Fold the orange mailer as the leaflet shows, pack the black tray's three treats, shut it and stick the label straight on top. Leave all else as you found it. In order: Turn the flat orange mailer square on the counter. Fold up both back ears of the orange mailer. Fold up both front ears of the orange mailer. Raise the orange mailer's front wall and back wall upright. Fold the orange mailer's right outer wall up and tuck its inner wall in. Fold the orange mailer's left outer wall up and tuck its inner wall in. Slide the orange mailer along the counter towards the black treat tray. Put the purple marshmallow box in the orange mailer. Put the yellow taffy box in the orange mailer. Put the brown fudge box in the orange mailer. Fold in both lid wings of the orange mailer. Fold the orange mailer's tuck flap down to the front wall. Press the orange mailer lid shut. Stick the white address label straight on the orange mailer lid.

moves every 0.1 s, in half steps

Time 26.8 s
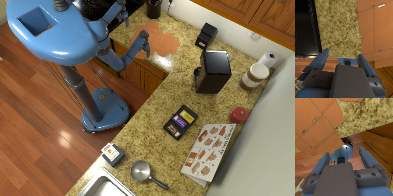C563 R496842536500600500571500429094e448807476 L447831618500600500571500429094e392795565

hold
E490497
E465489
E435479
E415472
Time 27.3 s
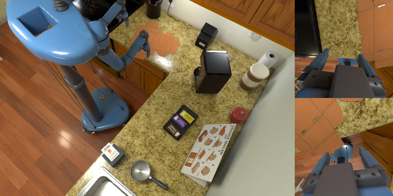C563 R496842536500600500571500429094e448807476 L447831618500600500571500429094e392795565

E415473
E438480
hold
hold
hold
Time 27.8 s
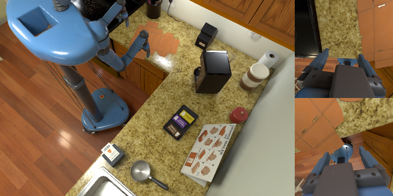C563 R496842536500600500571500429094e448807476 L447831618500600500571500429094e392795565

hold
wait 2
R472494529505494497481 L511502504501514494488
R444488558509490494462 L520504510504526489477
R432486568510488492500 L522506512505530487500
R429486570510488492460 L522506512505532485472
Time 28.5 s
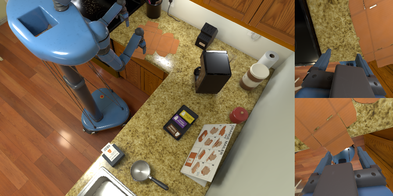C563 R486840546504600505575500434075e445807478 L451832619507600502559497419072e391795565

R431488570510488492462 L524504511505532485500
R434488569511486494460 L526504511505530485488
R434488567511486494472 L526504511505530485500
R434488567512488492468 L524506511505530487488
R434486569510488492500 L524504511505530487500
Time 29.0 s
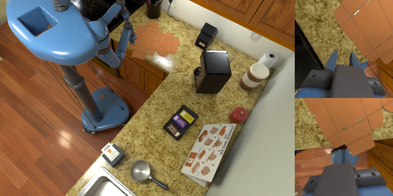C563 R469838563510598514582500443012e439806484 L457833622520598502535495406040e391795566

R439486563509488494500 L525504509503532484488
R462492539507492497500 L525504509503532484500
L523506509505530487489
L525504509505530487500
R501500496 L525504509505530487488
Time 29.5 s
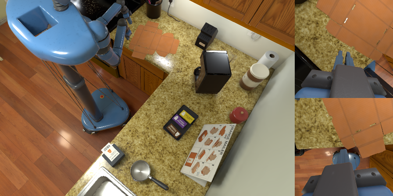C563 R459835574512597521586500449000e437805488 L465835625534594497502496400012e391793569

R500500498 L525504509505530485500
L521504506505528487500
L513500505503518493500
L504498503501506496500
hold
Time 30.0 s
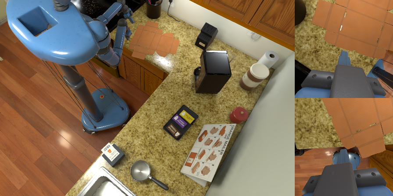C563 R459835574512597521586500449000e437805488 L469835627541591492482500402000e392791572

hold
hold
hold
L500500500 B501500500
B504500498
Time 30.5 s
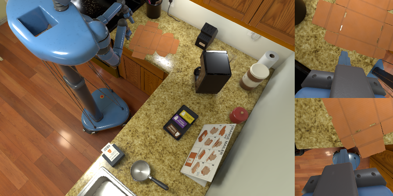C563 R459835574512597521586500449000e437805488 L469835627542591492482500402000e392791572

B509500497
B514499495
B518499494
B522499492
B525499491
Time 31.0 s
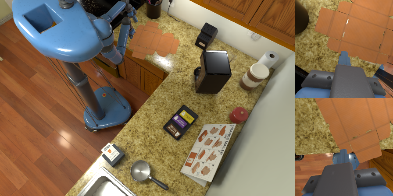C563 R468835578513597520584500446000e443805492 L480835631541591491480500402000e400791577

B527499489
B529499489
B531499488
B533498488
B533498488
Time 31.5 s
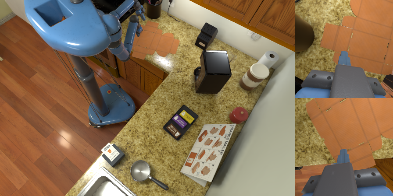C563 R485835585514597520582500443000e456805500 L499835638541591489475500403000e417791587

B532499488
B531499488
B530499489
B528499490
B524499491
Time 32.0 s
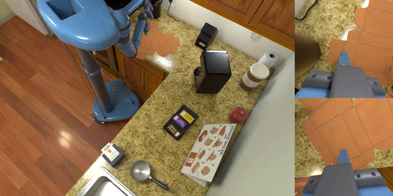C563 R503836592514597519579500439000e470805508 L518836644540591488471500404000e434791597

B521499492
B518499493
B514499495
B509500497
hold
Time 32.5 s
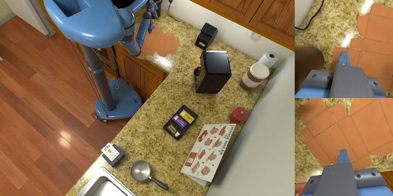C563 R511836595515597519578500438000e477805512 L528836646540591487469500405000e443791601

hold
hold
hold
hold
hold
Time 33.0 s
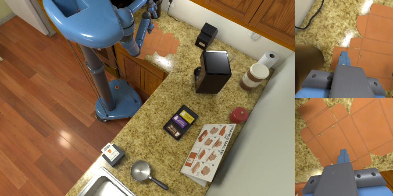C563 R510835594515597519578500438000e477805512 L527835646540591487469500405000e443791601

hold
hold
hold
hold
R506524496500504500500 L502524498
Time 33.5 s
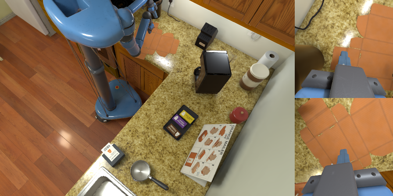C563 R510836595515597519578500438000e477805512 L527836646540591487469500405000e443791601

R512546495500506500500 L508546498500502500500
R510536495500504500500 L506538498
R506514498 L504514500
R502504498500502500500 L500504498
hold
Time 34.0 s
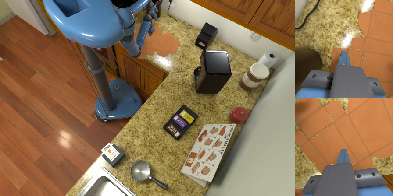C563 R513843594515597518576500435000e477806510 L528843645540591486468500405000e444791601

hold
hold
R515538519 L525538491
R528576538 L547574483
R528576534 L545576485
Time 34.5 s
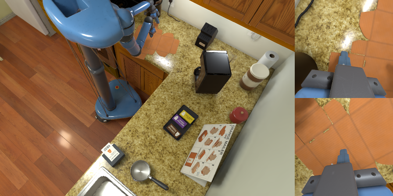C563 R516853598515597518576500435000e478804513 L534853643540591486468500405000e448788602

R519558521502500498500 L533560492
R507542510 L516544493
R500530502 L502530496
R496514500 L496514498
R498506498 L496506500502500500500
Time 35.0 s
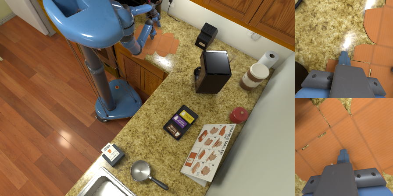C563 R517861600517597519576500435000e479803515 L538861642541590487468500405000e454781605

hold
hold
L479506509500492502500
R500508500 L459504516500484502500
L451504517500480502500
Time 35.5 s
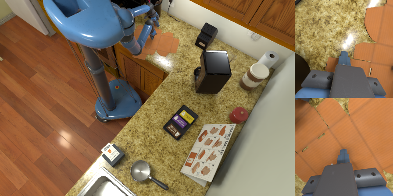C563 R517861600516597519576500435000e479803515 L533861644541590490476501403000e449787602

L453504515500476502500
L451504513500472502500
L449504511500472502500
L453504507500474502500
L460504506500476502500
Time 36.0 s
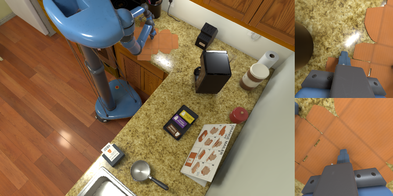C563 R517861601516597519576500435000e479803515 L521861647543590501500501400000e436798595

L464504504500480502500
L464504502498480500500
L462504500498480502500
L460504498500478502500
L458504497500478502500
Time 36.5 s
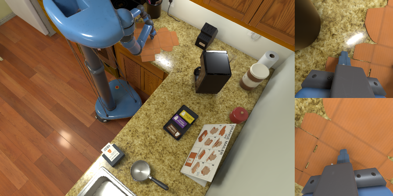C563 R517861600516597519576500435000e479803515 L511861647542590509519500402000e428804589

L458504495500478502500
L460504494500478502500
L460504492498478502500
L461504490498478502500
L461504490500478502500
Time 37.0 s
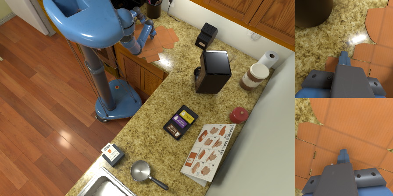C563 R517861600516597519576500435000e479803515 L502861645540590516537500407000e420808582

L465504488500478502500
L465504486498480502500
L467504486498480502500
L465504486500478502500
L461504480500476502500
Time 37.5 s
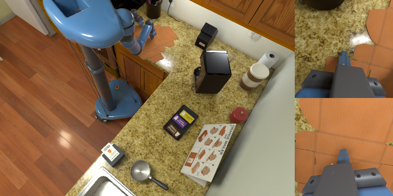C563 R517861600516597519576500435000e479803515 L492861641535590525557501418000e412811575

L456504473498472500500
L458504471498472500500
L464504472498476502500
L470504474498478502500
R502508500 L475504478498482502500
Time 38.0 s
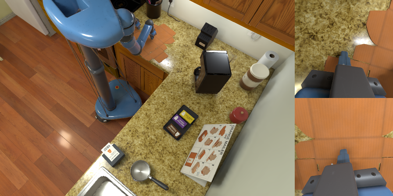C563 R517861600516597519576500435000e479803515 L482861635529590532574500433000e404812567

L485504487498490502500
L492504494
L496504496498498502500
hold
hold
